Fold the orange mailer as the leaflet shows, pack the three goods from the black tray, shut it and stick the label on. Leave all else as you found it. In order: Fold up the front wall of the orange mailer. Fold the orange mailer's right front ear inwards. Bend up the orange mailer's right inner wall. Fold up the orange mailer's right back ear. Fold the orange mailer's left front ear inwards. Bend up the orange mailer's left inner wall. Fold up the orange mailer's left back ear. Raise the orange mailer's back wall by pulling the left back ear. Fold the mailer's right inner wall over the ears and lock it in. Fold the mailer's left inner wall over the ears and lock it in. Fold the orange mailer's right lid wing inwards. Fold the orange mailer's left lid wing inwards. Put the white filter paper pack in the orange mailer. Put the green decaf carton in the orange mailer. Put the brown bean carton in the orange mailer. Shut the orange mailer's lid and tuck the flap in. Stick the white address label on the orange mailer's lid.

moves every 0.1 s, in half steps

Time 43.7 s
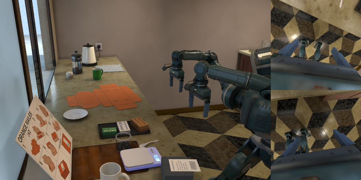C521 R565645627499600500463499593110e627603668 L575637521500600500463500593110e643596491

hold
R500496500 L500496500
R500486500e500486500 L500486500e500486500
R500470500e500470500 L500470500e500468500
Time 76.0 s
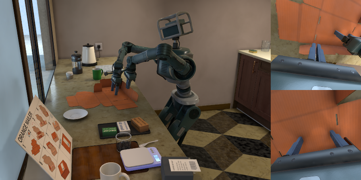C521 R457679699482598492463501593090e479604774 L488657663483596521464474590000e540579599

L591502505511498514500e572520443
L589504510511496513500e564530449
L567502510506498508500e544530463
L529502506504500503500
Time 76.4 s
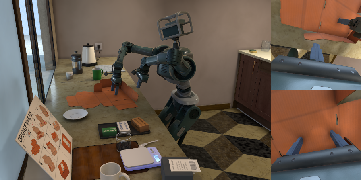C521 R457679699482598493463500593090e479604774 L504657665474593526465465587000e553584588

hold
hold
L496502497
hold
L497510499
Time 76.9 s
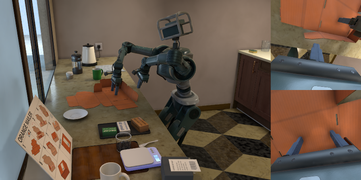C521 R457679699483598493463500593090e479604774 L504657666474593527465465587000e553585588

L498538505
L501568511e460526504
L500584509e453546500
L492580497503500496500e465564492
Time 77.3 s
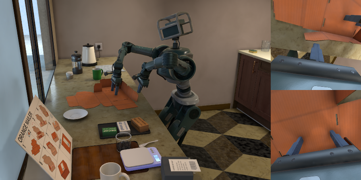C521 R457679699483598493463500593090e479604774 L505669667474593526465466587000e546590589

L467550474506504484500e491556482
L442518455508508476500
L432500460509506482500
L430500479
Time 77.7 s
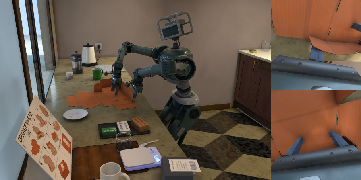C521 R457679699483598493463500593090e479604774 L497675661486594531464466587000e545599586

L427502505
L426502527
L441502544e441488544
L462502554
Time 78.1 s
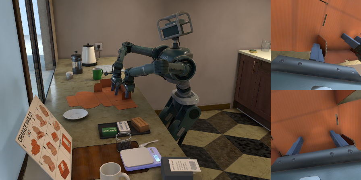C521 R457679699483598493463500593090e479604774 L482675665488594532464466587000e534599593

L482500560
L500502560
L516502552
L524502540
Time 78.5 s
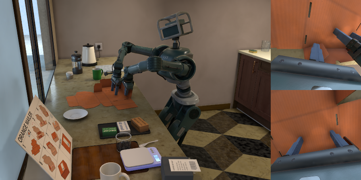C521 R457679699483598493463500593090e479604774 L482675677487594532464466587000e526597601

L518502523
L503502501
L478502464
L466498430499502498500e529510468
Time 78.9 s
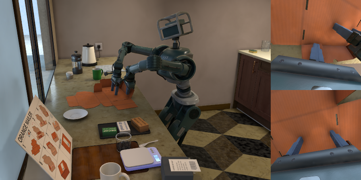C521 R457679699483598493463500593090e479604773 L484675680487594532464466587000e527597600

L488496410494502496500e544502458
L514494404488500495540e554496456
L516496401486500494540e552496461
L506496397484500494540e545498469
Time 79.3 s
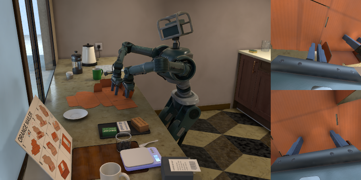C521 R457679699483598493463500593090e479604774 L483673661489596527464471589008e537597592

L499502396483500493532e539500475
L497510397482500491500e529504482
L495522398482500491500e522508485
L496532409483500493500e515520486
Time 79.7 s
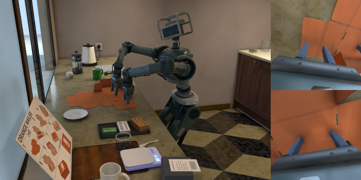C521 R457679699483598493463500593090e479604774 L484675637495599514463485592045e544598587

L497538448488498495500e504528489
L495536485e494526496
L494522501498500501500e492512502
hold
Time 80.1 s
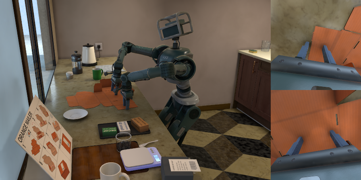C521 R457679699483598493463500593090e479604774 L484681630497600509462491592045e544602586

hold
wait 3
L495506498
L492506497
hold
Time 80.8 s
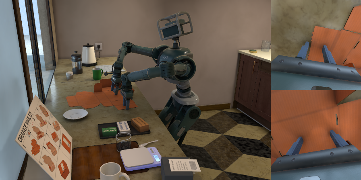C521 R457679699482598493463500593090e479604773 L483681631496600508462491592045e544602586

hold
hold
L493506508
L490506516
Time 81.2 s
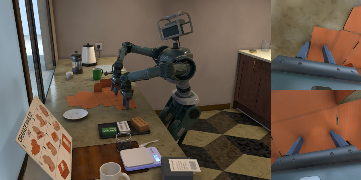C521 R457679699482598493463500593090e479604774 L483681631497600508462491592045e543602586

L489506519
L491504513502500499500
R505538497 L491494513
L491482513
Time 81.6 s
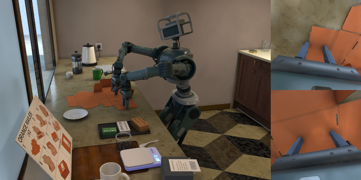C521 R457679699483598493463500593090e479604774 L483681632498600506462493592046e541602587

L491468518506500504500
L489458523508500503500
L484452532511502504500
L481452543513502505500
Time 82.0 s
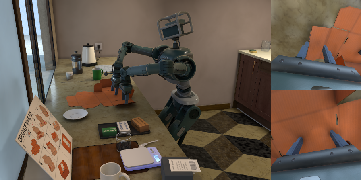C521 R457679699483598493463500593090e479604774 L482672634497600508462491592046e542599588

L476458552514502506500e490484512
L473470558514500506500e483486515
L471484563513500505500e476492519
L471500563515500504500e470498521
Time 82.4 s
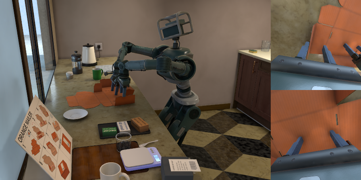C521 R457679699482598493463500593090e479604774 L477662646493598516462482591045e539595591

L471516563513502505500e468508520
L473528560512502503500e464514522
L474544552512500503500
L479554544511500504500
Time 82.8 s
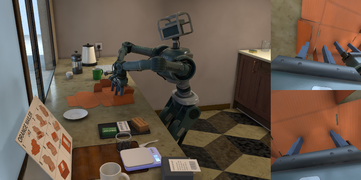C521 R457679699482598493463500593090e479604773 L471666659490596525464473589044e532597596

L484562532510500502500
L489562519508500503500
L490544512505500502500
L487524502
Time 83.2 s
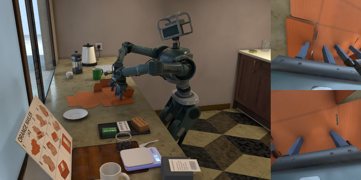C521 R457679699483598493463500593090e479604774 L470676663488595528464469588045e528602597

L471490490496500497500
L451462477492500497500
L437466462489500496500
L434488447488500495500
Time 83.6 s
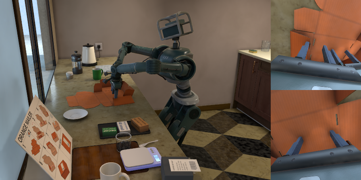C521 R457679699482598493463500593090e479604774 L460670657491597522463476590045e525601601

L441504433486500494500e476502525
L453512425484500494500e483500519
L469532426484500494500
L483552437486500494500
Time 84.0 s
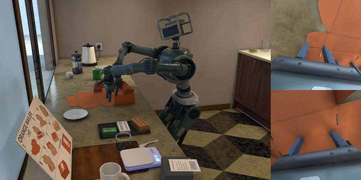C521 R457679699483598493463500593090e479604774 L452674643496599512463487592045e521602605

L491554464489500496500
L493544490
L495526503
hold
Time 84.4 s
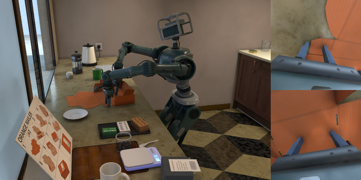C521 R457679699482598493463500593090e479604774 L452681640496600508463491592045e519606606

hold
hold
L495506507
L491506513
L490506516
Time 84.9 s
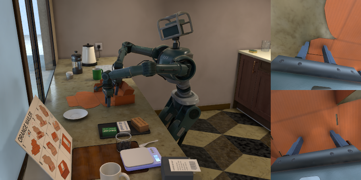C521 R457679699482598493463500593090e479604774 L451681640496600507463492592045e518606607

L493504512
L494494510
R504538498 L494482510
L492466515505500502500
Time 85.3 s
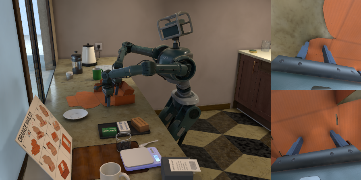C521 R457679699483598493463500593090e479604774 L451679641497600507462493592046e518605607

R504538498501500497500 L490458520507500501500
L484452532510500502500
L481452543511500504500
L477458553513500505500
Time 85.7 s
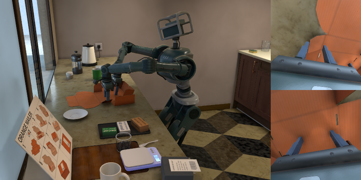C521 R457679699482598493463500593090e479604774 L449669645495599510462489592046e518602608

L475470559513502505500e487486524
L472486565516502506500e484496526
L472500565516500506500
L472518562518500505500
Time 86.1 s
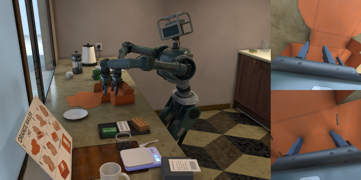C521 R457679699482598492463500593090e479604774 L445662656492598518463481591045e515600614

L472530562519500506500
L475546554518500505500
L479558544515500504500
L485564529515500504500
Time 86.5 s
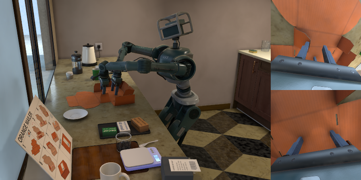C521 R457679699482598492463500593090e479604774 L440669669488595530464468587045e512606618

R504538500 L487554524514500506500
L492542515
L495524504
L499478485496500497500
